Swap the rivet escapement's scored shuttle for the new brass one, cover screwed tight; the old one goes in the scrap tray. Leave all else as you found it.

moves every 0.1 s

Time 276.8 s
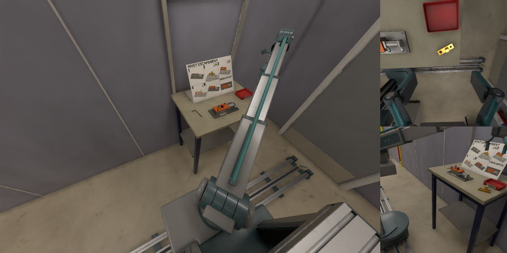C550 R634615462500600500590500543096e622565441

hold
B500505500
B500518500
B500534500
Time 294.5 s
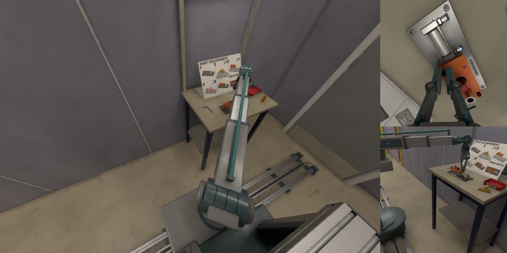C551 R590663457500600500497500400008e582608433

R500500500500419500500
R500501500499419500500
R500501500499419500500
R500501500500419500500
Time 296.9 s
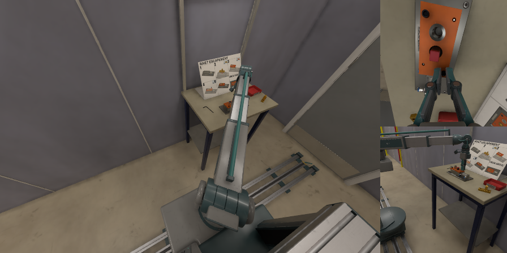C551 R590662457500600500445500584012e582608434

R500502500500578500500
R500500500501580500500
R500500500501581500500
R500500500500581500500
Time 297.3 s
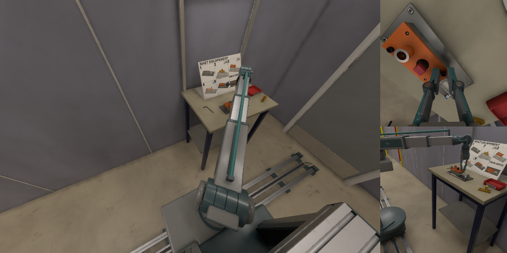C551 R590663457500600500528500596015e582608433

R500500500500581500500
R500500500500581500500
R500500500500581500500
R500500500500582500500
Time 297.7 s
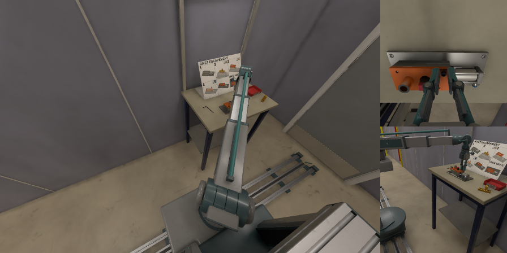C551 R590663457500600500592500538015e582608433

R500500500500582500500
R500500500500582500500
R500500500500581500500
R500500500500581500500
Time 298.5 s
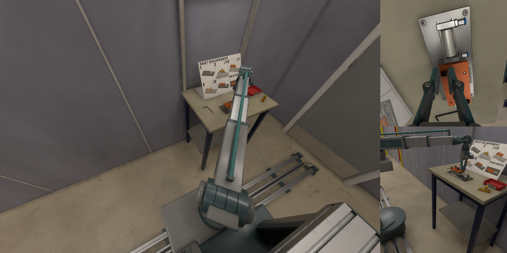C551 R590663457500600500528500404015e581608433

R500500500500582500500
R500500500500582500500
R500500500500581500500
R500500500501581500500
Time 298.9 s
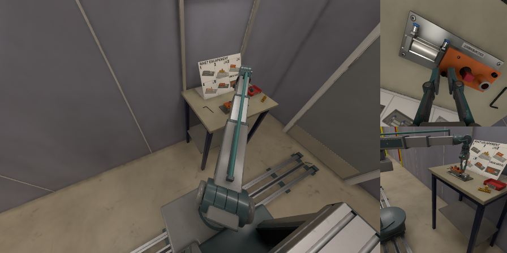C551 R590663457500600500434500425015e581608433

R500500500501577500492
R500500500501555500500
R500500500500527500500
R500500500500487500500
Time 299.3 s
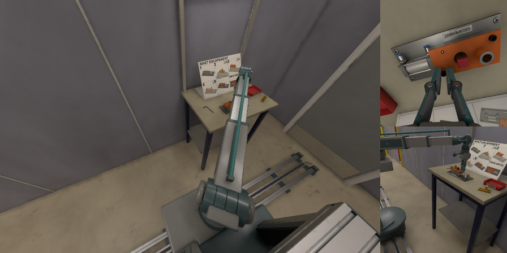C551 R590663457500600500402500482009e581608433

R500500500500455500500
R500500500500433500500
R500500500500424500497
R500500500499421500500
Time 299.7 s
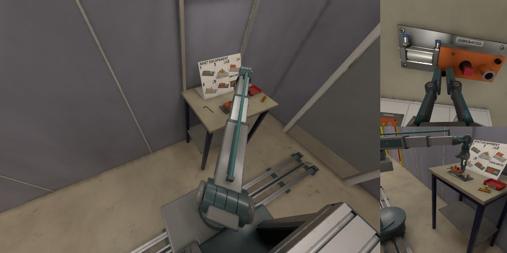C551 R590663457500600500428501431008e582608433

R500500500499420500500
R500500500499419500500
R500500500500419500500
R500500500500419500500
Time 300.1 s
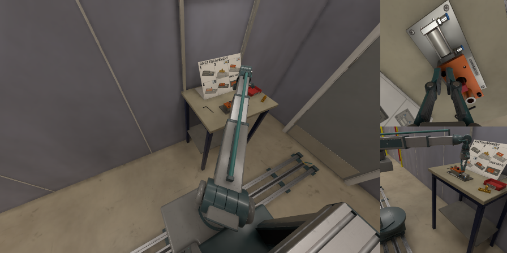C551 R590663457500600500508500400008e582608433

R500500500500419500500
R500500500500419500500
R500500500500419500500
R500500500500419500500
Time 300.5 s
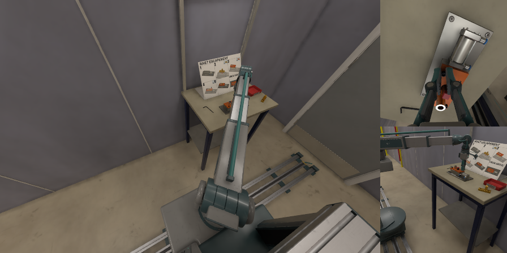C551 R590663457500600500582500443008e582608433

R500500500500419500500
R500500500500419499500
R500500500500419499500
R500500500500419499500
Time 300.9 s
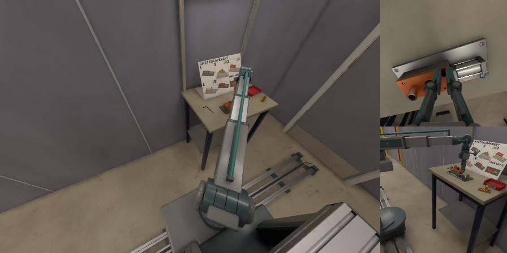C551 R590663457500600500596500528008e582608433

R500501500499419500500
R500501500499419500500
R500501500500419500500
R500501500500418500500
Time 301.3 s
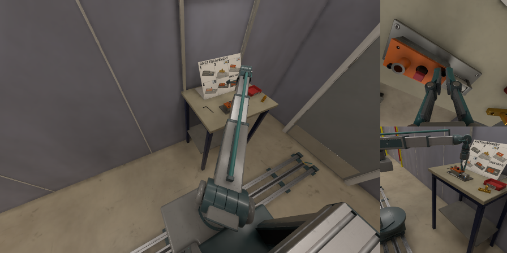C551 R590663457500600500548500588008e582608433

R500501500500418500500
R500501500500419500500
R500501500500423500500
R500501500500443500500
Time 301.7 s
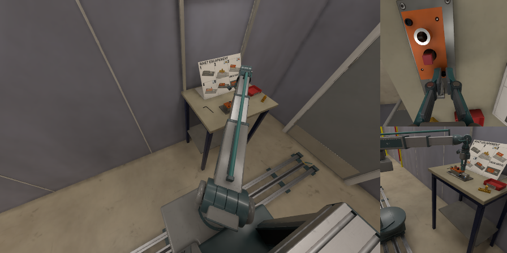C551 R590663457500600500453500588008e582608433

R500501500500470500507
R500501500500509500500
R500501500500543500500
R500500500500566500500
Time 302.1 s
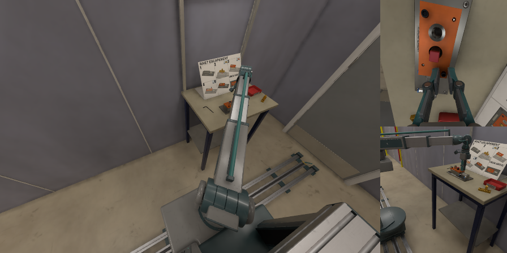C551 R590663457500600500445500584015e582609433

R500500500500576500500
R500500500500580500500
R500500500500581500500
R500500500500582500500
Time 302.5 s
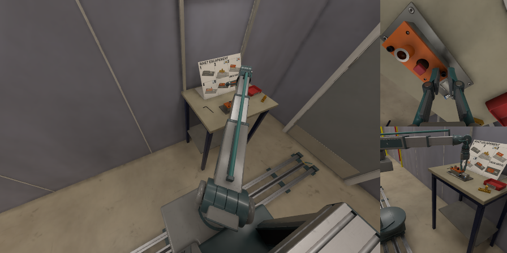C551 R590663457500600500527500596015e582609433

R500500500500582500500
R500500500500582500500
R500500500500581500500
R500500500500581500500
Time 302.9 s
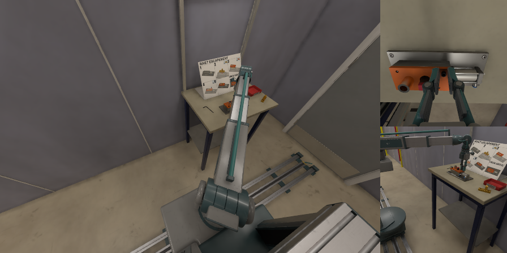C551 R590663457500600500592500539015e582609433

R500500500500582500500
R500500500500582500500
R500500500500582500500
R500500500500582500500
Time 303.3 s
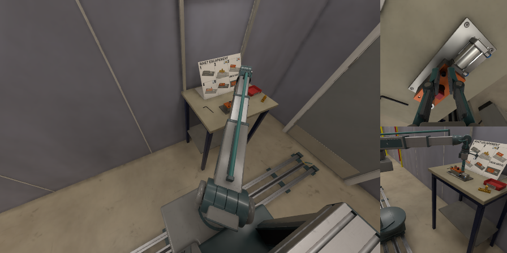C551 R590663457500600500593500462015e582609433

R500500500500581500500
R500500500500581500500
R500500500500582500500
R500500500500582500500
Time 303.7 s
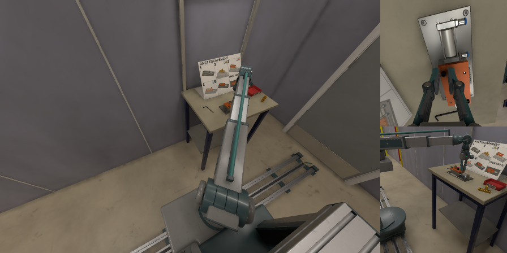C551 R590663457500600500518500402015e582609433

R500500500500582500500
R500500500501582500500
R500500500501582500500
R500500500500581500500
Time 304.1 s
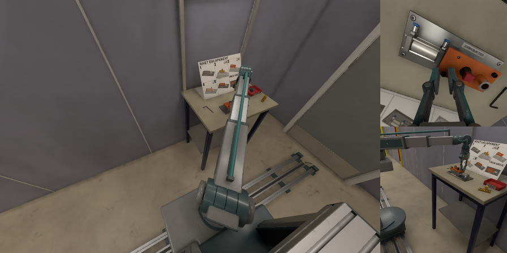C551 R590663457500600500434500425015e582609433

R500500500500577500492
R500500500500555500500
hold
hold
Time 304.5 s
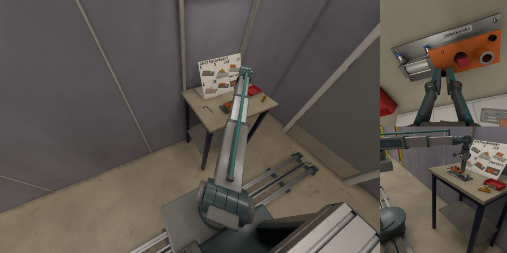C551 R590663457500600500401500483009e582609433

hold
R500500500500501500497
hold
hold
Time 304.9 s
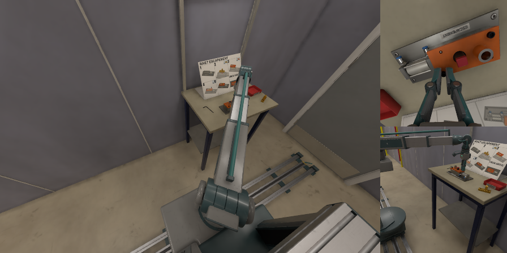C551 R590663457500600500401500486008e582609433

hold
hold
R500499500500475500500
R500499500500450500500
R500499500500431500500
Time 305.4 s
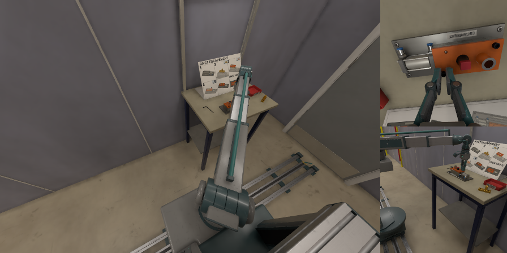C551 R590663457500600500406500466008e582608433

R500499500500423500500
R500499500500420500500
R500499500500419500500
R500499500500419500500
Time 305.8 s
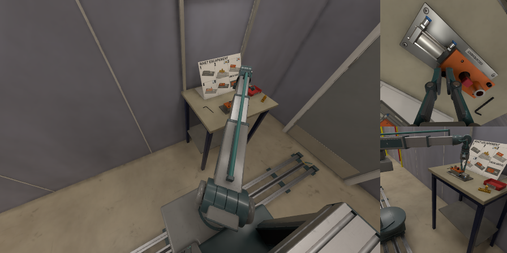C551 R590663457500600500475500403008e582608433

R500499500500419500500
R500499500500419500500
R500499500500419500500
R500499500500419500500
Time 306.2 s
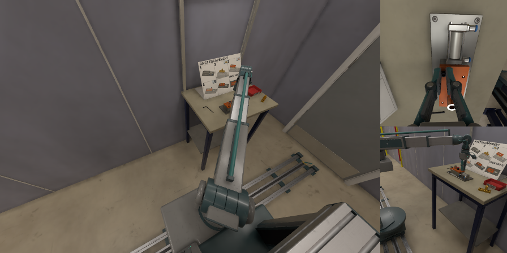C551 R590663457500600500559500420008e582608433

R500499500500419500500
R500499500500419500500
R500499500500419500500
R500499500500419500500
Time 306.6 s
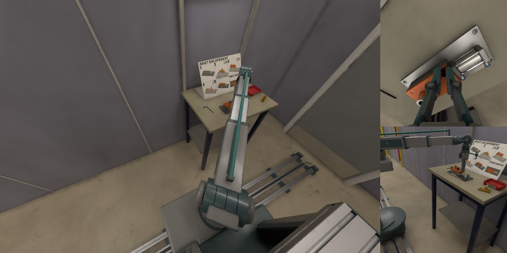C551 R590663457500600500599500485008e582608433

R500499500500419500500
R500499500500419500500
R500499500500419500500
R500500500500419500500
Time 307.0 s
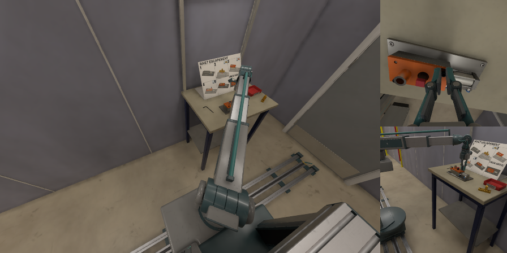C551 R590663457500600500574500567008e582608433

R500500500500419500500
R500500500500419500500
R500499500500419500500
R500499500500419500500
